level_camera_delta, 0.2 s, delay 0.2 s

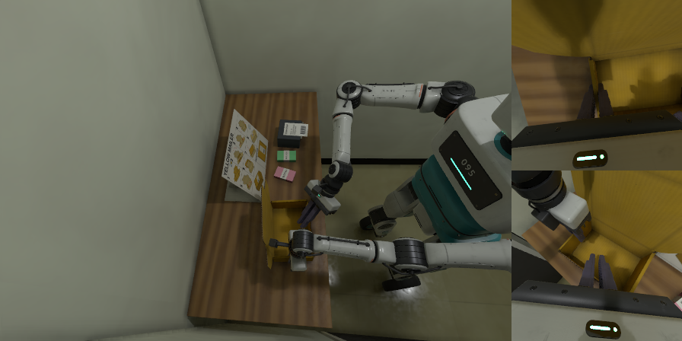R 77 952 308, -47 79 -39, -49 13 86, 10. L 28 1027 191, -12 99 0, -1 0 100, 9. Base. Camera 1061, -9 86 50, 99 11 0

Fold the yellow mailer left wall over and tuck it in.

R525496454487477523491 L500500500500500500498
